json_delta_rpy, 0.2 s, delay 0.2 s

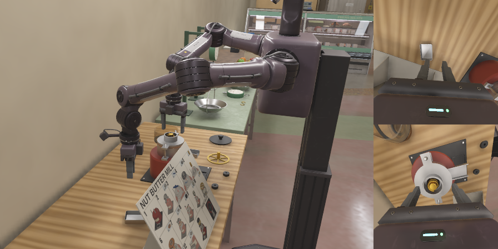R 485 -4 225, 0 0 -100, -99 16 0, 80. L 542 319 173, 0 0 -100, 25 -97 0, 30. Base. Camera 98 1282 780, 23 -90 -37, -97 -26 3

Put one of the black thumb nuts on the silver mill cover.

{"right": {"position": {"x": -26.4, "y": -6.0, "z": 0.1}, "rotation": {"roll": 0.0, "pitch": -0.2, "yaw": 16.5}, "grip": 0.67}}
